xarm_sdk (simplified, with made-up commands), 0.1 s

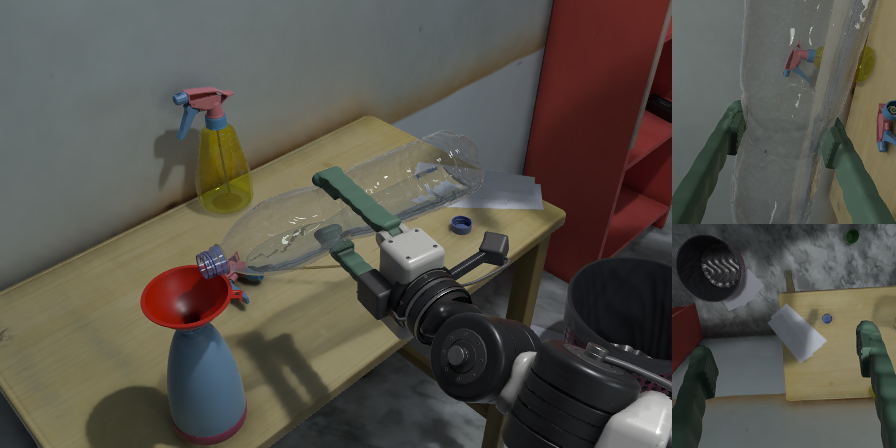R 432 36 1189, 0 0 -100, 0 100 0, 124. L 578 463 916, 96 -29 0, 0 0 -100, 65. Camera 171 915 1369, 53 -59 -61, -75 -66 -2
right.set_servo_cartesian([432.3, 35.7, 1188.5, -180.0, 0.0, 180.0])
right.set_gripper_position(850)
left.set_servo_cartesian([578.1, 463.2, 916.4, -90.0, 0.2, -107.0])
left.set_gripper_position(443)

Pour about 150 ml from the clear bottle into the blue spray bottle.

right.set_servo_cartesian([432.1, 35.6, 1188.6, -180.0, 0.0, 180.0])
left.set_servo_cartesian([578.3, 464.2, 919.4, -90.1, -2.4, -107.0])
left.set_gripper_position(420)
